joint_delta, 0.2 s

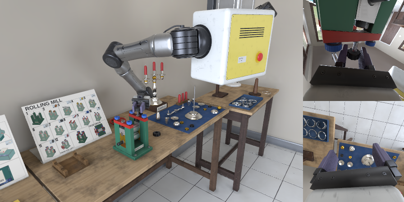R joints -42 121 12 125 96 -71 12, 327 -422 320, -31 -21 -93, -57 82 0, 94. L joints 83 23 -138 95 113 -113 -155, 329 285 221, -69 70 -17, -71 -70 0, 32. Torso joints 488. Base. Camera -599 795 625, 80 -51 -32, -55 -84 -2

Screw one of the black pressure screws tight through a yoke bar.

L500501500500499501500468 B500500500
